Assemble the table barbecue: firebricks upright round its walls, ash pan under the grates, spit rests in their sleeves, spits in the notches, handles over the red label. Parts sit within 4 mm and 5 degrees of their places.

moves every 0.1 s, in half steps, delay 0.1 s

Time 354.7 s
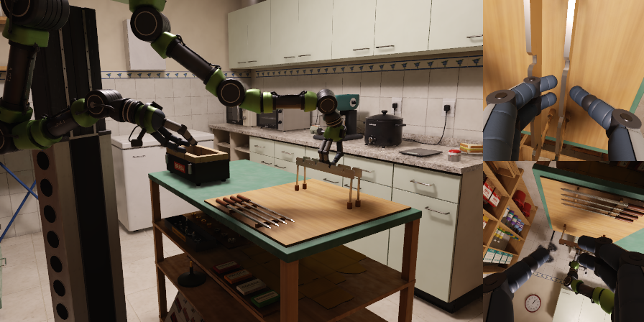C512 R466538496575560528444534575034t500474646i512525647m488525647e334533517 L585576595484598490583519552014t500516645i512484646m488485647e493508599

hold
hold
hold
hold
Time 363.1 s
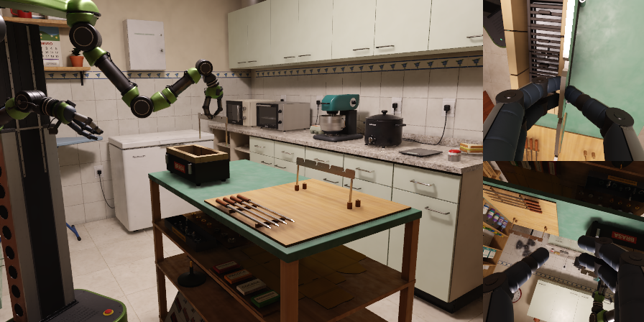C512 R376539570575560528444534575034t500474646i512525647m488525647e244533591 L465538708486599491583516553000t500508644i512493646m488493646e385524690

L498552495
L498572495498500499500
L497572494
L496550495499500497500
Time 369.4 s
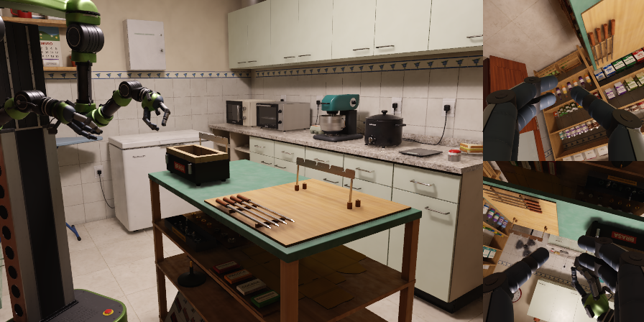C512 R376538570575560529444534575034t500474646i512525647m488525647e244534591 L418537614532571438593463505016t500517646i512485646m488484646e318540686

L358504457470526505500
L378504470475522505500
L419502483
hold
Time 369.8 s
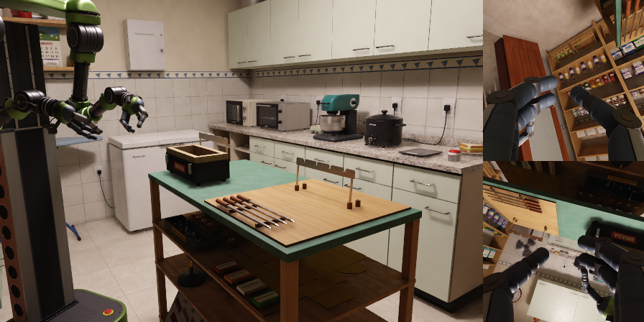C512 R376538570575560529444534575034t500474646i512525647m488525647e244534591 L397538607522562425594465499016t500517646i512485646m488484646e304535699

L488500498496502503500
hold
hold
hold
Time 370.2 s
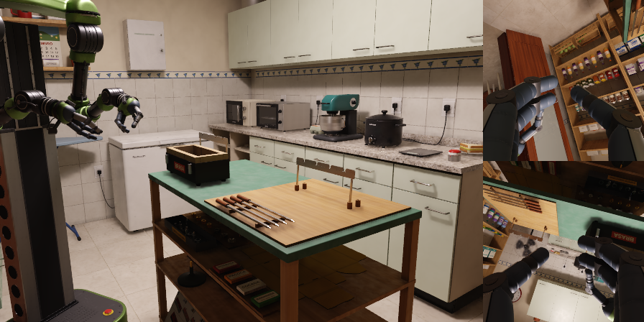C512 R376538570575560528444534575034t500474646i512525647m488525647e244534591 L394538607521560423594466498016t500517646i512485646m488484646e302534703

hold
L498500499
L500502500
hold
hold
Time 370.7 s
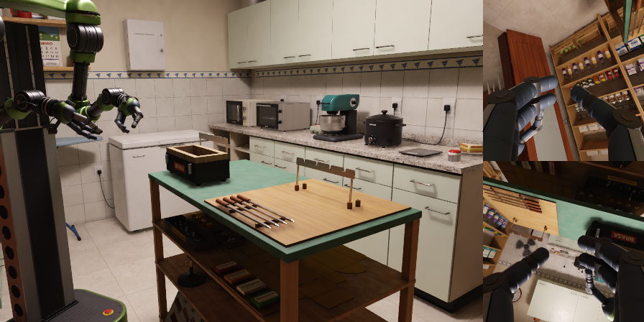C512 R376538570575560528444534575034t500474646i512525647m488525647e244534591 L394538606520560423594466498016t500517646i512485646m488484646e302534703

hold
B501500501
B505496509
B515489523
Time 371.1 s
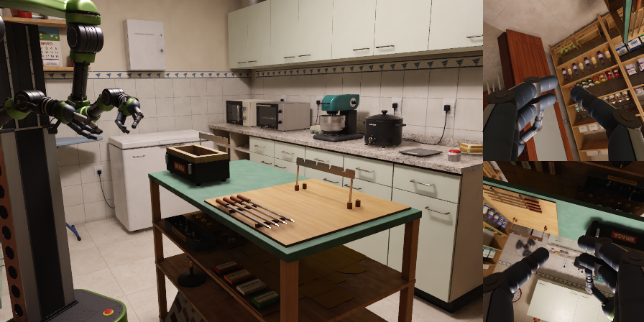C512 R376538571575560529444534575034t500474646i512525647m488525647e244534591 L394538607521560423594466499016t500517646i512485646m488484646e302534702

B526480540
B536474554
B543470564
B548467571
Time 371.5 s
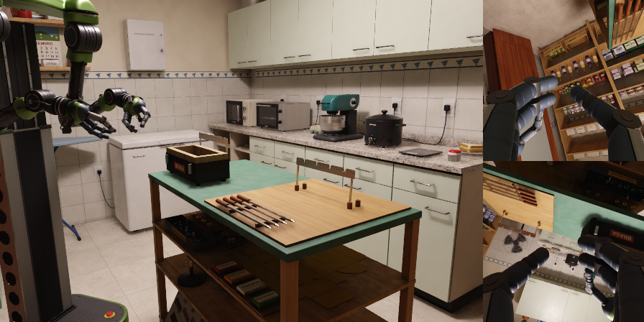C512 R390538570571560537435535568034t500474646i512525647m488525647e255534577 L404538608530560426593466510016t500517646i512485646m488484646e301534693

B549466573
B547468570
B541472563
B533477552
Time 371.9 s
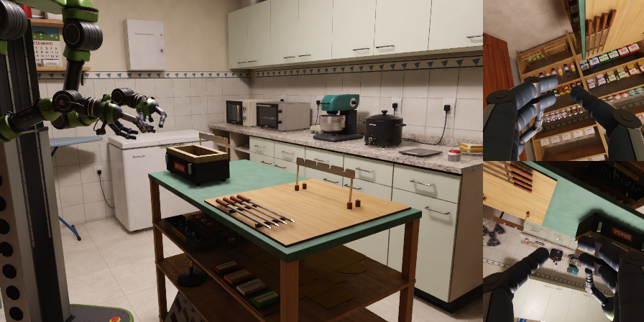C512 R415539570561560551422534553034t500474646i512525647m488525647e280534551 L421539610544560434590466529016t500517646i512485646m488484646e302534674

B524483537
B513491520
B505494511
B506488516
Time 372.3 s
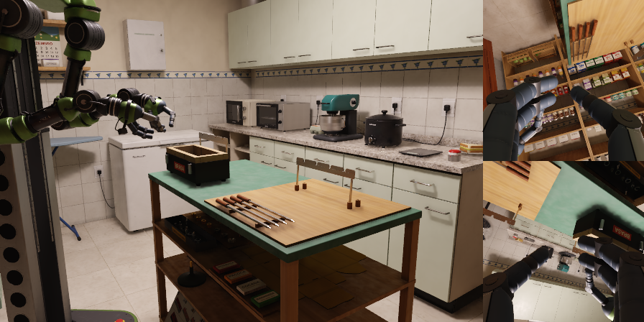C512 R426539573556560557418534546034t500474646i512525647m488525647e296533539 L428539614550560438586466537016t500517646i512485646m488484646e303534664

B513476532
B520465548
B526456561
B530450569
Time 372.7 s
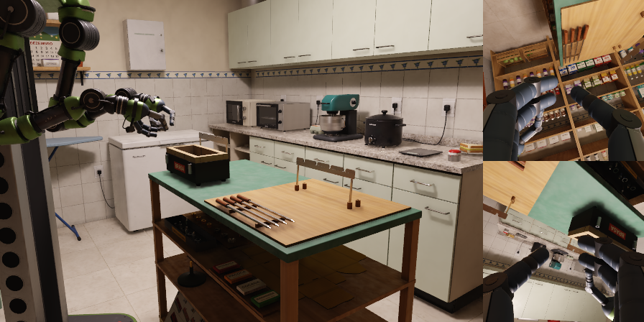C512 R431538576551560562414535537034t500474646i512525647m488525647e306534529 L429538616557559443582466546016t500517646i512485646m488484646e303534654

B531448572
B530450570
B527455564
B523463554
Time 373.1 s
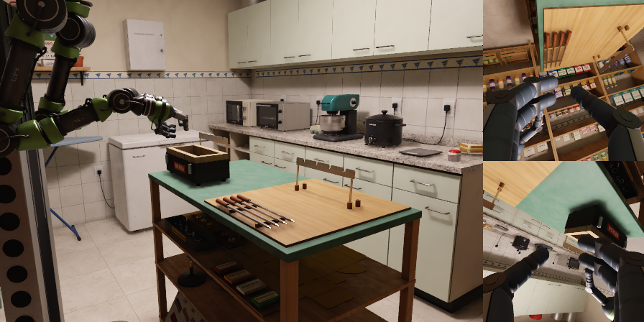C512 R449539576537560571408534519034t500474646i512525647m488525647e333534507 L438538615567560456571466561016t500517646i512485646m488484646e304534629

B516472540
B509484524
B503492512
B501489514
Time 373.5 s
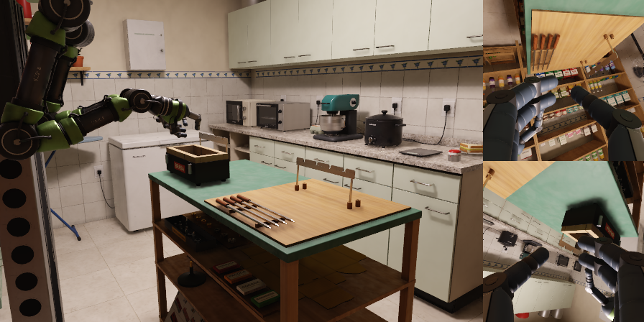C512 R456539580529560575406534509034t500474646i512525647m488525647e351534497 L442539618571560463565466568016t500517646i512485646m488484646e308534615

B502478528
B504465545
B506454558
B507446568
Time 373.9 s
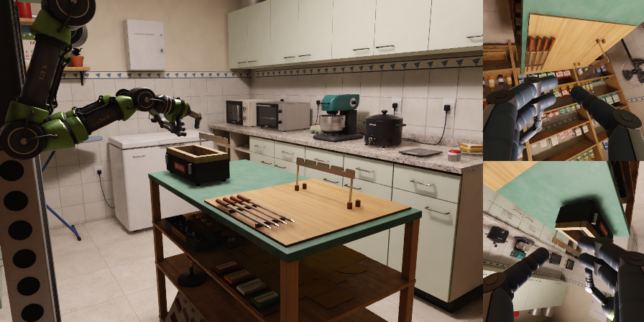C512 R456538583523560577406535500034t500474646i512525647m488525647e359534491 L438538620574559470558466574016t500517646i512485646m488484646e307534605

B508443573
B508444573
B507448568
B506455559
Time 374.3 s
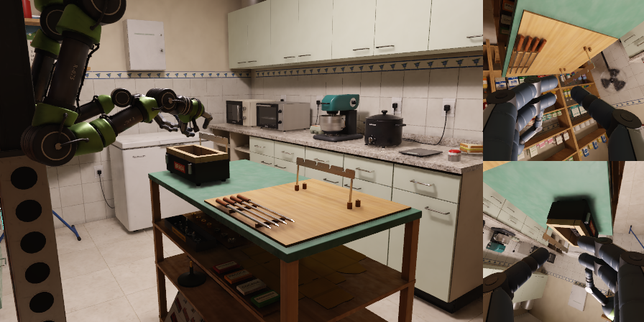C512 R463538583506560580408534481034t500474646i512525647m488525647e385534475 L439538615579560486541466584016t500517646i512485646m488484646e311534577

B504465547
B502476532
B501488516
B498492511
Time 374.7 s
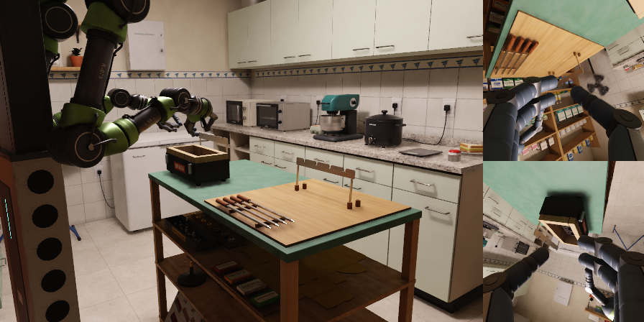C512 R466539586496560580411534470034t500474646i512525647m488525647e404534468 L438538614580560495531466589016t500517646i512485646m488484646e317534558

B494485520
B490471538
B487459553
B484450564
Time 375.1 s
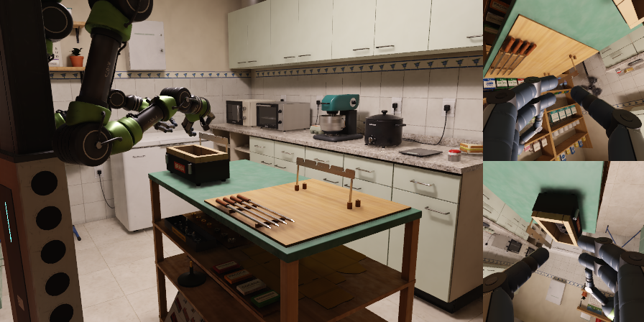C512 R463538588490561579414534463034t500474646i512525647m488525647e411534464 L432539614580560501524466591016t500517646i512485646m488484646e318534548

B483445570
B483443572
B484446569
B486453561
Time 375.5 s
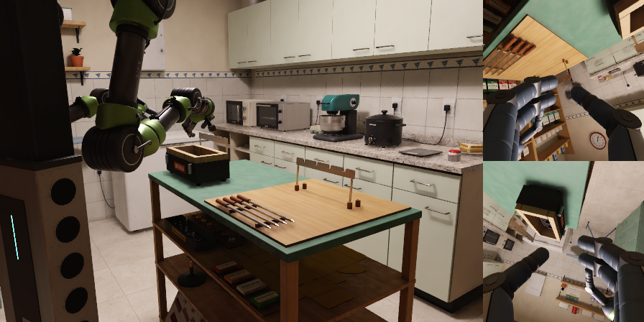C512 R462538581475560576422534447034t500474646i512525647m488525647e432533452 L427538601578560518506465594016t500517646i512485646m488484646e326534518

B488462550
B491474535
B495486519
B496493511
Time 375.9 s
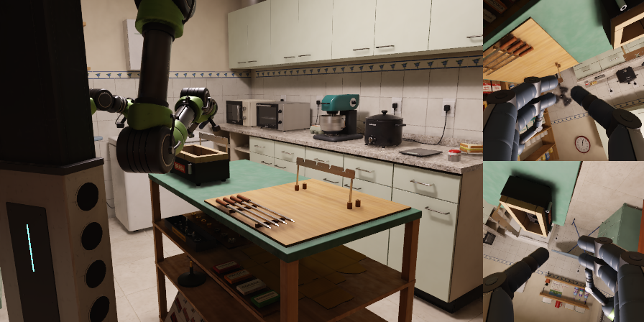C512 R462538579465560572430534437034t500474646i512525647m488525647e451534447 L424538594575560527493466594016t500517646i512485646m488484646e335534495

B490489518
B480479534
B471468550
B465460562
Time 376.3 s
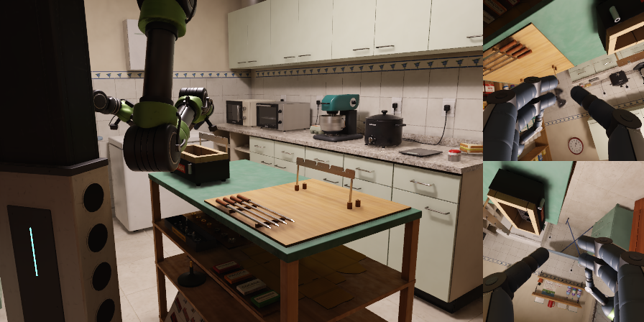C512 R456539579460561569435534432034t500474646i512525647m488525647e456534444 L418539591573560532486467593016t500517646i512485646m488484646e338534486

B461455569
B460454571
L502502505500500500500 B462456569
B466460563
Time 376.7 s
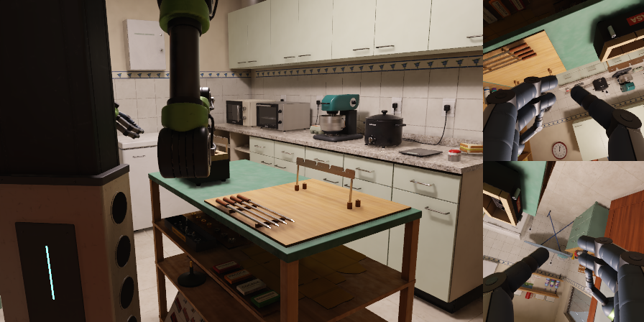C512 R451538563447560560449535421034t500474646i512525647m488525647e474533435 L411538568565560546469465588016t500517646i512485646m488484646e350534453

B472467552
B480477537
B490488520
hold
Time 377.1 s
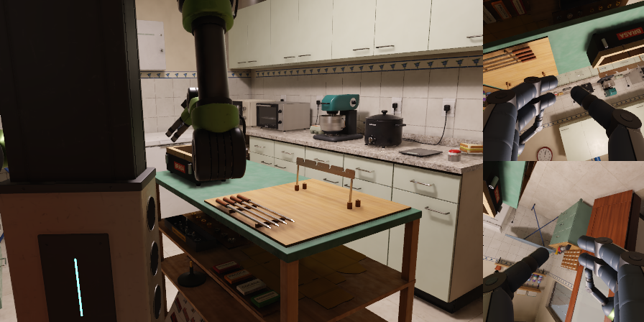C512 R448538556439560553460534415034t500474646i512525647m488525647e490534431 L408538555558560555457465584016t500517646i512485646m488484646e365534430

hold
hold
hold
hold
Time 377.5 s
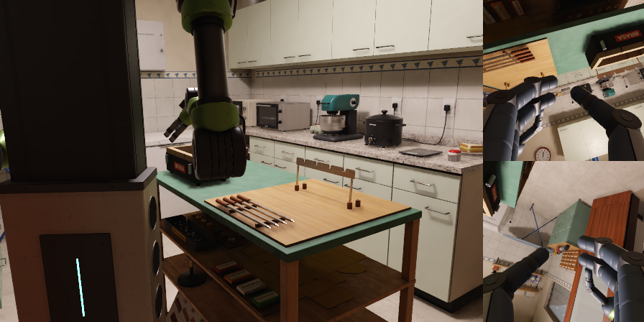C512 R447539557439560552461534415034t500474646i512525647m488525647e492534431 L406539556559560555457466583016t500517646i512485646m488484646e366534429

hold
hold
hold
hold
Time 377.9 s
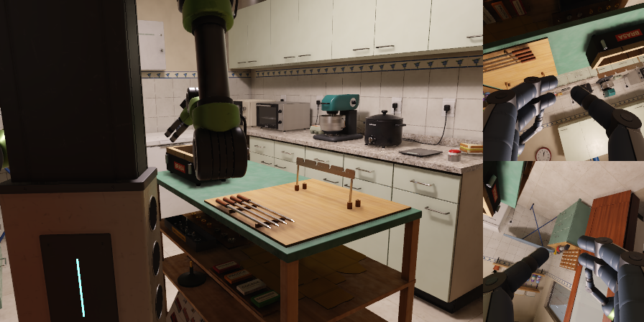C512 R448538556439560552460534415034t500474646i512525647m488525647e491534431 L407538555558560555457466583016t500517646i512485646m488484646e366534429

R502500505499502497500
R526504532497508492500
R556508561495514484500
R584510586491520477500
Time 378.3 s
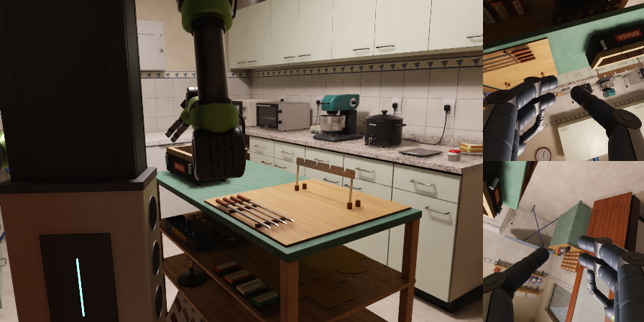C512 R449539559442562553460535415034t500474646i512525647m488525647e491534432 L407538556558560555457466583016t500517646i512485646m488484646e366534429

R601510596488524476500
R612508597486526475500
R617508591486526475500
R624504583483526476500
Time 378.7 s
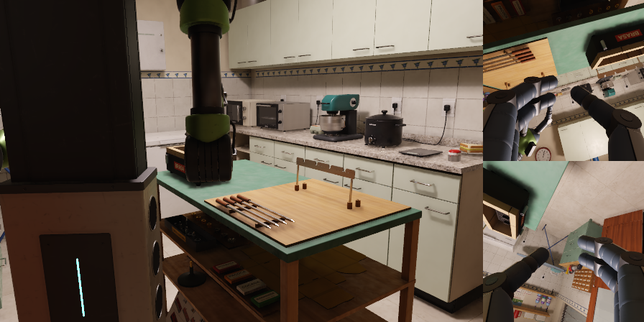C512 R465541573456571555454535418034t500474646i512525647m488525647e485539446 L407538556558560555457466583016t500517646i512485646m488484646e366534429

R628502575482526477500
R634498568482526479500
R635496561481524481500
R639494554478524482500
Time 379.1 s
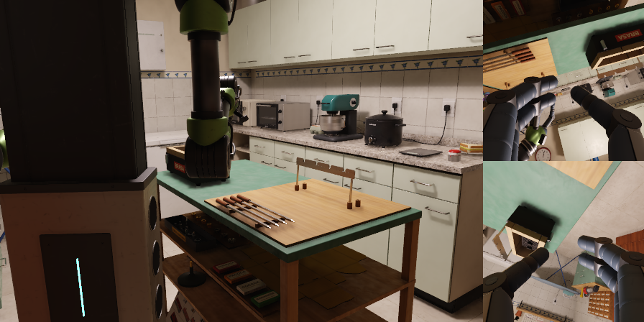C512 R485542585472580553447533422034t500474646i512525647m488525647e483541463 L407538556558560555457466583016t500517646i512485646m488484646e366534429

R641492549478524482500
R642490543476524485500
R643488536475524487500
R645486533476524490500
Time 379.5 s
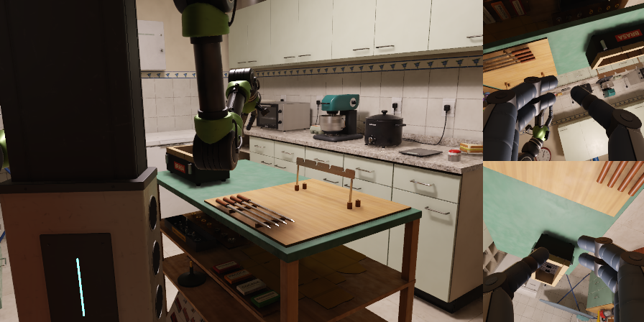C512 R507541593486588545440528425034t500474646i512525647m488525647e486540480 L407539556558560555457466583016t500517646i512485646m488484646e366534429

R647484529475522492500
R647484525474522493500
R649486521473522495500
R648492514471522499500
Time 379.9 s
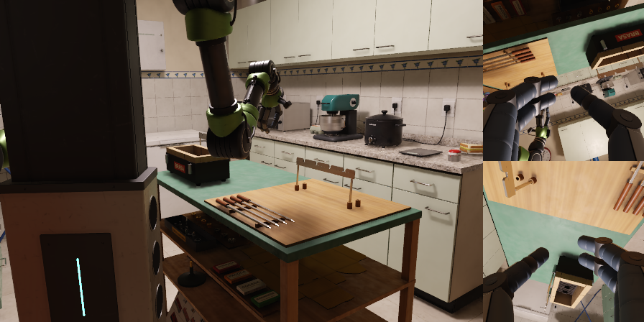C512 R531539598494594533432520429034t500474646i512525647m488525647e494536496 L407538556558560555457466583016t500517646i512485646m488484646e366534429

R649498508470522502500
R648506498466522505500
R645514490464520508500
R635526480461520514500
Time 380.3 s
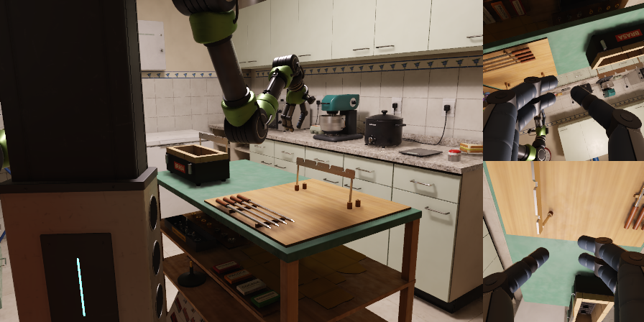C512 R554540599495598517424507435034t500474646i512525647m488525647e506529510 L407538556558560555457466584016t500517646i512485646m488484646e366534428

R620540472459518517500
R597556465458516521500
R575564465460512520500
R544550471472508515500
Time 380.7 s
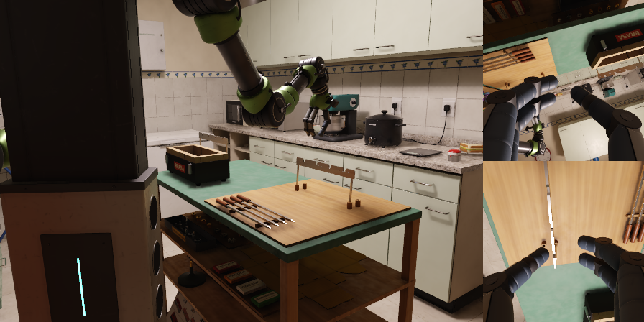C512 R573547594485599496419486443034t500474646i512525647m488525647e518518519 L407538556558560555457466584016t500517646i512485646m488484646e366534428

R521528482485504508500
hold
hold
hold
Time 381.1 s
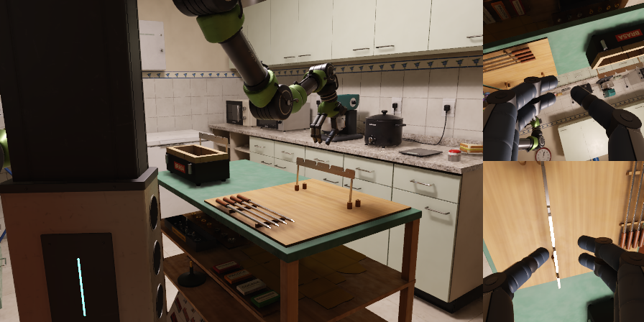C512 R577552591480597487419476447034t500474646i512525647m488525647e523513522 L407538556558560555457466584016t500517646i512485646m488484646e366534428

hold
hold
hold
hold
R496498500
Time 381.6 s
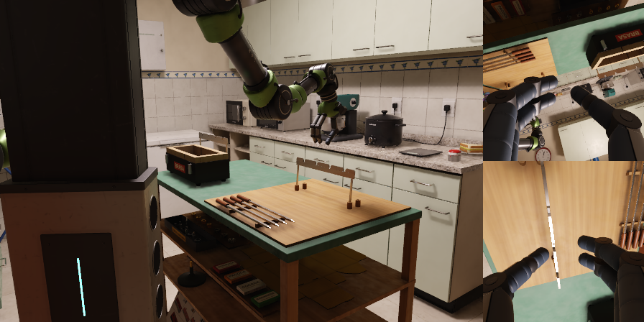C512 R577552591480597487418476447034t500474646i512525647m488525647e523513522 L407538556558560555457466584016t500517646i512485646m488484646e366534428

hold
hold
hold
hold
R500534496t500505500i500495500m500495500
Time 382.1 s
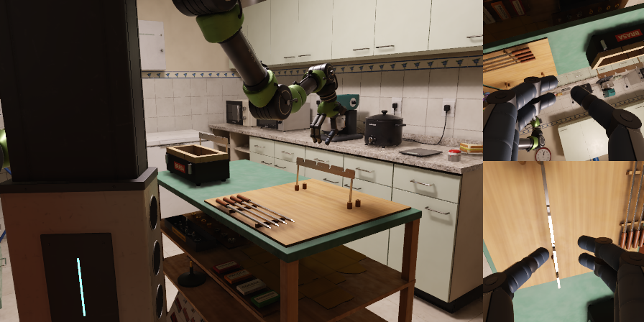C512 R577552592480597487418476447034t500474646i512525647m488525647e523513522 L407538556558560555457466583016t500517646i512485646m488484646e366534428

R501570494500502500500
R503600490t500505500i500495500m500495500
R502606492t500505500i500495500m500495500
R501592494t500505500i500495500m500495500
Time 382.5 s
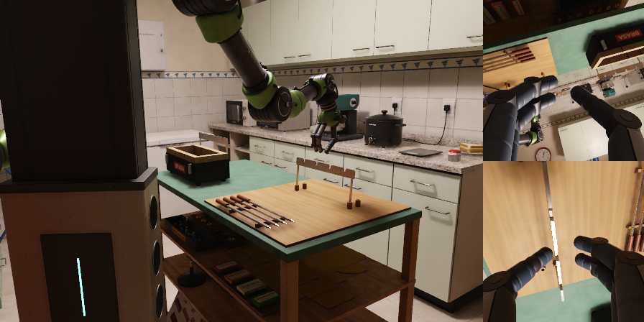C512 R577563591480597487418476448024t500479646i512520647m488520647e523515521 L407538556558560555457466584016t500517646i512485646m488484646e366534428

R500574496t500504499i500498499m500497499
R500554496t500510497i500493498m500493498
R497540496t500503499i500498499m500498499
R497526496t500505498i500496499m500496499
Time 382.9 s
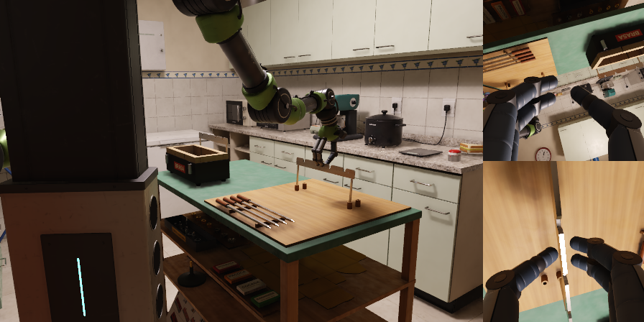C512 R578575591480597487418476448010t500487644i512515645m488514645e522515520 L407538556558560555457466584016t500517646i512485646m488484646e366534428

Rt500495501i500502501m500502501
hold
Rt500496502
Ri500501501
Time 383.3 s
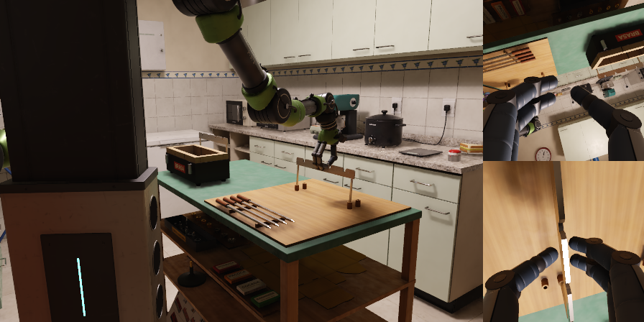C512 R578577591480597487418476448014t500484644i512515646m488515646e522516519 L407538556558560555457466583016t500517646i512485646m488484646e366534428

hold
Rt500503500i500497500m500497500
Rt500505500i500495500m500496500
Rt500505500i500495500
Rt500505500i500495500m500496500
Rt500505500i500495500m500496500
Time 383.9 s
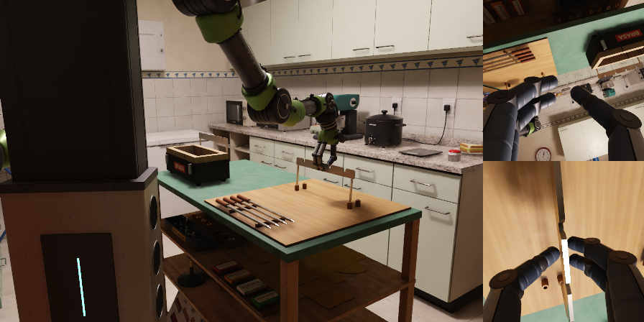C512 R578577591480597487418476448008t500488645i512512647m488512646e522516519 L407538556558560555457466584016t500517646i512485646m488484646e366534428

Rt500505500i500495500m500496500
Rt500500499i500500499m500496500
Rt500506497i500495497m500496498
Rt500516491i500487493m500489494
Rt500526485i500480490m500482490
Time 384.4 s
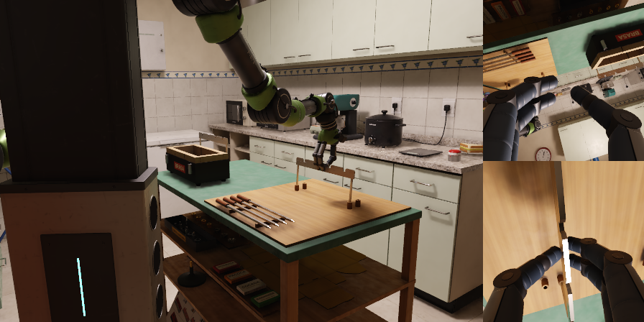C512 R578577591480597487418476448002t500490646i512509646m488509647e522516519 L407538556558560555457466583016t500517646i512485646m488484646e366534428

Rt500527484i500479490m500481490
Rt500525485m500481490
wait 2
R498492499
R498478499
R498456499
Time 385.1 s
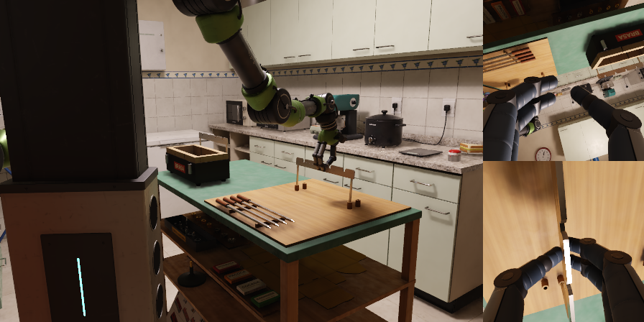C512 R578578591480597487418476448000t500492644i512508646m488508646e522516519 L407538556558560555457466584016t500517646i512485646m488484646e366534428

R498418499
R497386496
R499360497
R497352496
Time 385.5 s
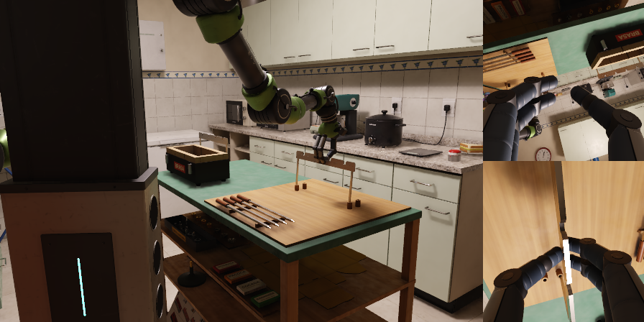C512 R578569591480597487418476448000t500492644i512508646m488508646e522516519 L407538556558560555457466584016t500517646i512485646m488484646e366534428

R498350499
R496350498
R493350501
R481358501
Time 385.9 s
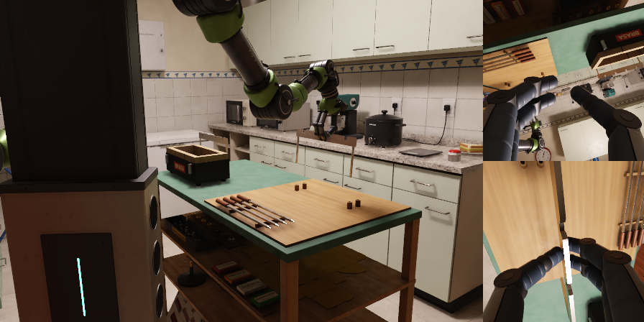C512 R578546591480597487418477448000t500492644i512508646m488508646e524512522 L407538556558560555457466583016t500517646i512485646m488484646e366534428

R445392514500500500500
R405430527
R371466536501502498500
R354484541
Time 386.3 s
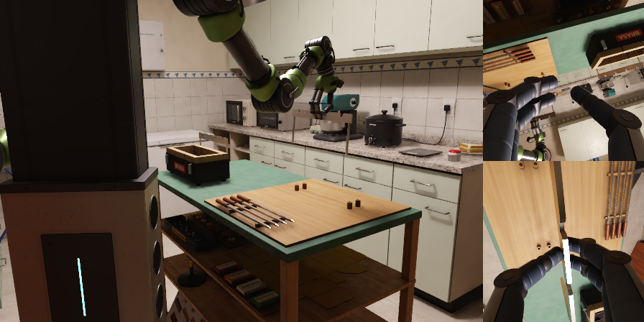C512 R572528593480597488418477448000t500492644i512508646m488508646e524509527 L407538556558560555457466583016t500517646i512485646m488484646e366534428

R349492543502502496500
R348494545
R349496543
R349496543501500498500
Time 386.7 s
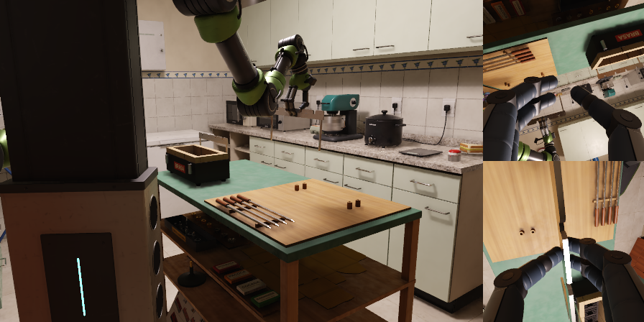C512 R549527600482598488417479449000t500492644i512508646m488508646e513512529 L407539556558560555457466583016t500517646i512485646m488484646e366534428

R349494543
R349494543502500496500
R349494543
R347496542504502497500
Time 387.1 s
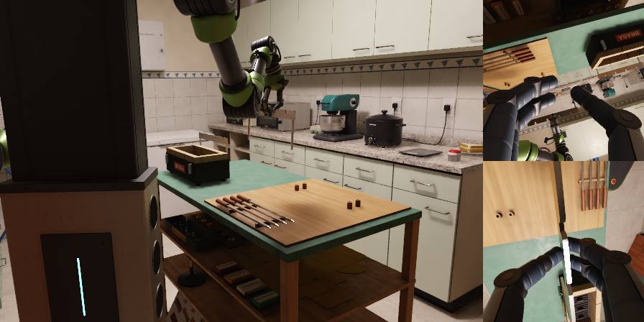C512 R526527608483598489417480448000t500492644i512508646m488508646e501513533 L407538556558560555457466583016t500517646i512485646m488484646e366534428

R349496543
R349496543
R349494543501500498500
R357494541502500496500
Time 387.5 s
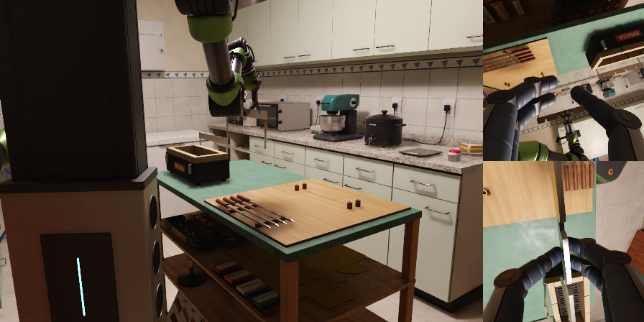C512 R502527615484598490416482449000t500492644i512508646m488508646e490511536 L407539556558560555457466583016t500517646i512485646m488484646e366534428

R395494529
R440494516t500524486i500479489m500480489
hold
hold
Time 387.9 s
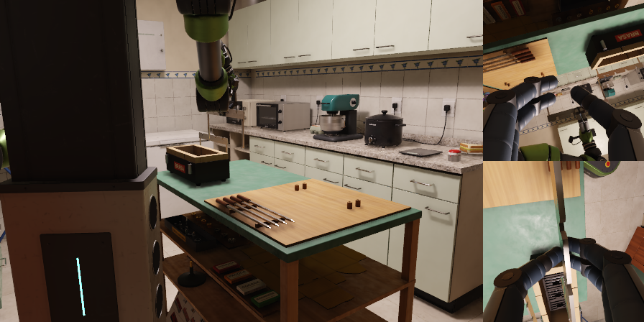C512 R484527621486599491416483449000t500492644i512508646m488508646e480508540 L406539556558560555457466584016t500517646i512485646m488484646e366534428

hold
hold
R499496497
hold
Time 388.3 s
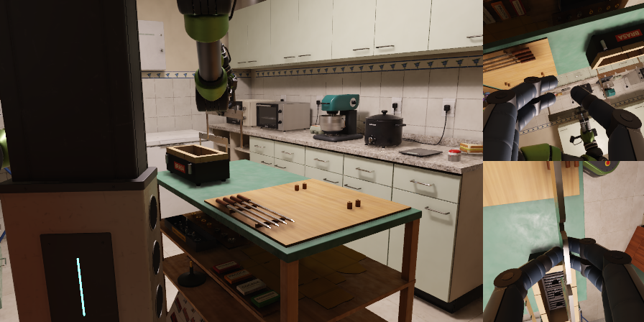C512 R484527621486599491416483449000t500492644i512508646m488508646e480508540 L407538556558560555457466584016t500517646i512485646m488484646e366534428

B502502500
B508507500
B516514501
B525522502
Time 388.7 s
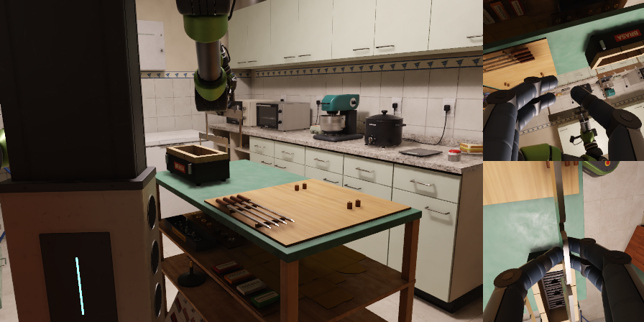C512 R482527622486599491416483449000t500492644i512508646m488508646e479508541 L406538557558560555457465583016t500517646i512485646m488484646e365534429

B533529502
B540535502
B545540502
B549543503
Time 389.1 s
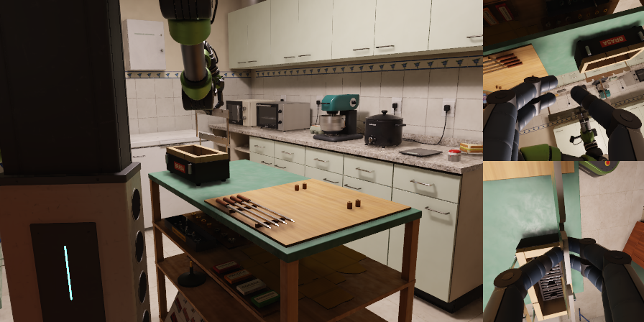C512 R468527637486599491416483448000t500492644i512508646m488508646e467508554 L392538571558560555456466583016t500517646i512485646m488484646e354534442

B552545503
B552546503
B551546503
B549544503
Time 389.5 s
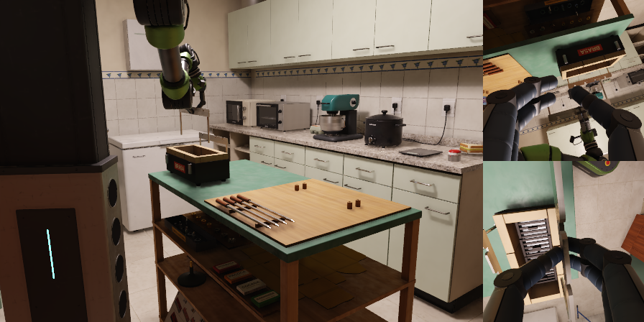C512 R447527659486599491417483448000t500492644i512508646m488508646e447508574 L371539592558560555456466583016t500517646i512485646m488484646e335534461

B546540502
B541535502
B534529502
B526523502
